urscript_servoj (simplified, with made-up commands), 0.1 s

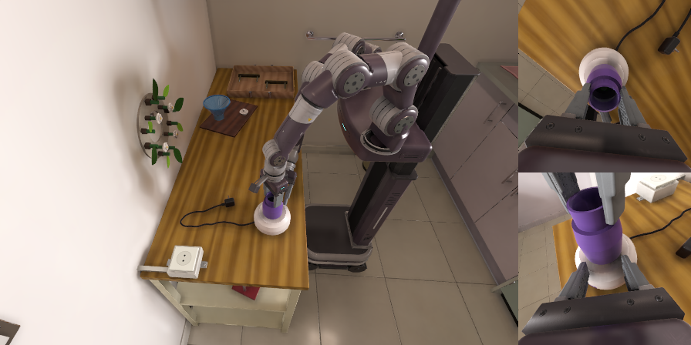R joints -45 63 32 72 148 44 8, 397 263 74, 26 78 -56, 95 -31 0, 60. L joints 19 15 61 74 1 30 -164, 414 311 152, 1 0 -100, 58 -82 1, 50. Torso joints 847. Base. Camera 427 853 897, 4 -66 -75, -100 -5 -1
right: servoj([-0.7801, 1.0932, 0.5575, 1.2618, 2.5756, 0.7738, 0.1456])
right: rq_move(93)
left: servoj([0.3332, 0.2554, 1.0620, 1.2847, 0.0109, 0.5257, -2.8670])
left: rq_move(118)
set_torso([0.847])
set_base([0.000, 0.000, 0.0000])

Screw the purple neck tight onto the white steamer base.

right: servoj([-0.7857, 1.1140, 0.5497, 1.2451, 2.5752, 0.7549, 0.1506])
left: servoj([0.3296, 0.2713, 1.0516, 1.2747, 0.0039, 0.5562, -2.8482])
left: rq_move(64)
set_base([0.000, 0.000, 0.0001])
